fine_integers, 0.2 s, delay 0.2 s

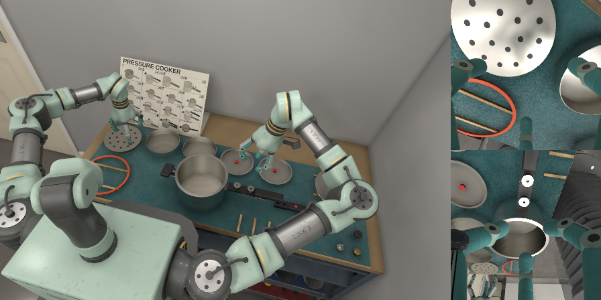R 451 -253 278, -7 23 -97, -92 35 15, 46, tips 0 -31 146, 27 16 147, -26 15 146. L 583 285 110, -1 1 -100, 88 -48 -1, 102, tips 0 61 147, 50 -29 147, -50 -29 147. Base. Camera -120 -245 976, 64 10 -76, 24 -97 7
45053,-25302,27781,-17083,25230,3602,4561,0,-3062,14622,2725,1558,14661,-2643,1502,14633,58266,28463,10956,-26880,-16032,89,10173,0,6114,14653,5008,-2853,14655,-5021,-2867,14653,0,0,0

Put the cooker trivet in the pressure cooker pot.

45055,-25312,27778,-17087,25235,3597,4572,0,-3072,14620,2731,1567,14655,-2647,1512,14628,58262,28462,10972,-26880,-16035,89,8793,0,5513,14652,4318,-2443,14653,-4326,-2456,14650,4,-4,0
